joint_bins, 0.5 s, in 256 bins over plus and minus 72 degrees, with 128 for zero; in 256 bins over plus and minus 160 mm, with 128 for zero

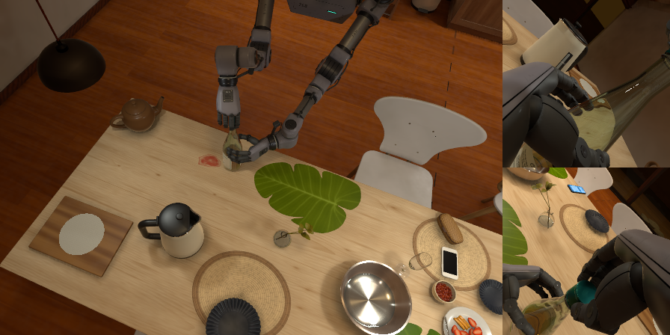R joints 53 -7 81 6 -99 -15, 676 -175 298, 0 0 -100, 93 38 0, 24, tips 15 29 124, 22 68 125, 5 68 125, -12 62 122, -31 63 110. L joints 46 -19 38 76 -39 -7, 679 -172 157, -3 -99 -10, -100 3 -1, 57, tips 16 -10 125, 23 -79 125, 5 -84 126, -15 -89 122, -36 -84 109. Torso joints 384. Base. Camera 1381 38 1250, -49 -9 -87, -28 96 6

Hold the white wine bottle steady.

130 109 106 55 133 214 26 128 128 128 128 128 128 128 128 128 128 128 128 128 128 128 128 128 128 128 128 128 111 128 128 128 128 128 128 128 128 128 128 128 128 128 128 128 128 128 128 128
